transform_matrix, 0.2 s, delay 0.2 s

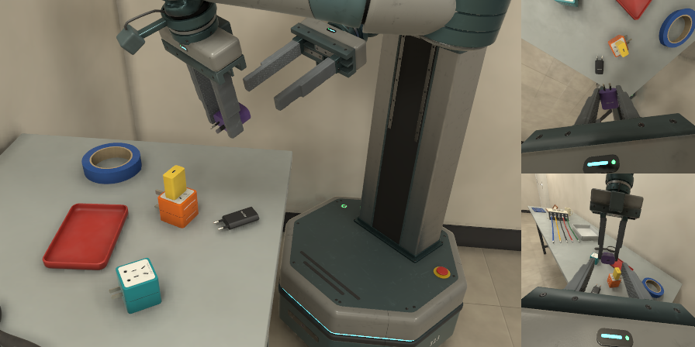R 555 165 221, 95 3 -30, 5 -100 8, 64. L 638 167 197, -30 -9 -95, 5 -100 8, 39. Camera 1036 767 588, -51 -65 -56, -79 61 0
right matrix: 0.293 0.050 0.955 0.555 0.088 -0.996 0.025 0.165 0.952 0.077 -0.296 0.221; gripper: 0.064
left matrix: 0.954 0.046 -0.297 0.638 0.020 -0.996 -0.089 0.167 -0.300 0.079 -0.951 0.197; gripper: 0.039

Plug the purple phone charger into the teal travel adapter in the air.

right matrix: 0.293 0.050 0.955 0.554 0.088 -0.996 0.025 0.163 0.952 0.076 -0.296 0.222
left matrix: 0.954 0.045 -0.297 0.637 0.019 -0.996 -0.089 0.166 -0.300 0.079 -0.951 0.197; gripper: 0.029
